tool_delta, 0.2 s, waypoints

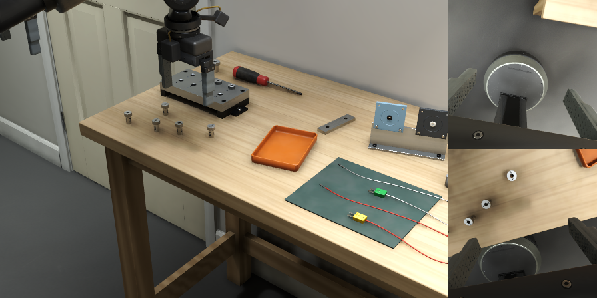R -83 532 1119, 0 100 0, 71 0 -70, 110. L -428 455 1207, 0 100 0, 71 0 -70, 110. Camera 669, -1 51 86, 100 2 0

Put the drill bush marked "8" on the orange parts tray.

R520489503501512498460 L500500500
